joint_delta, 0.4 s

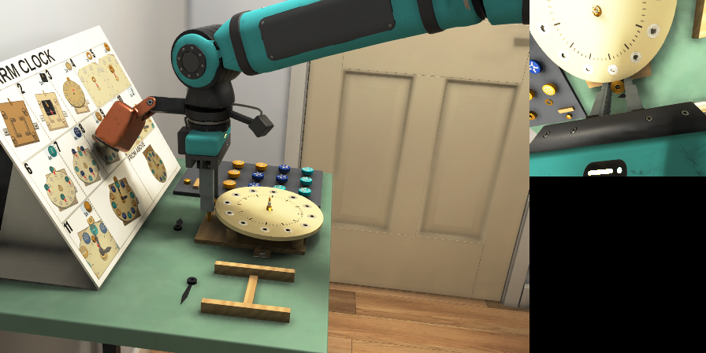R joints 26 13 98 0 70 -21, 694 -307 46, -3 1 -100, 8 100 0, 22. Camera 602 520 439, 1 -92 -39, -100 -3 6

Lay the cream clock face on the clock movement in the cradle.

R502496517506466496478
